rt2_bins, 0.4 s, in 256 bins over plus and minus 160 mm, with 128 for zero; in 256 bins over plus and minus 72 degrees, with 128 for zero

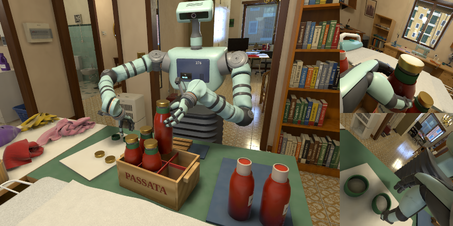R 400 -266 63, 0 0 -100, -99 11 0, 54, tips 12 6 104, 18 73 106, 4 73 106. L 597 46 254, 57 -70 -43, -78 -63 0, 58, tips 12 -5 105, 17 -74 105, 3 -76 105. Base. Camera 1214 334 534, -86 -37 -36, -38 92 -3

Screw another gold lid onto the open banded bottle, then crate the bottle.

0 128 128 128 128 128 128 85 128 128 128 128 128 128 128 128 128 128 128 109 130 129 128 118 128 129 128 128 127 128 128 128 128 128 128 128
